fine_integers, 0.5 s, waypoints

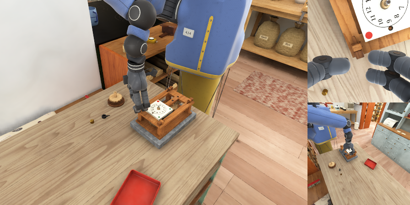R 696 -51 139, 0 0 -100, 61 79 0, 23, tips 0 -24 159, 15 22 160, -15 22 161. Base. Camera 1211 290 687, -67 -34 -65, -48 87 4
69642,-5093,13861,-10191,-29704,-4,2300,0,-2368,15853,1517,2191,15978,-1517,2173,16062,0,0,0

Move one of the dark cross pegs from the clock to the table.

69725,-5055,11506,-10190,-29710,-18,1002,0,-1689,15853,1517,1440,15981,-1517,1362,16010,-1,2,-3
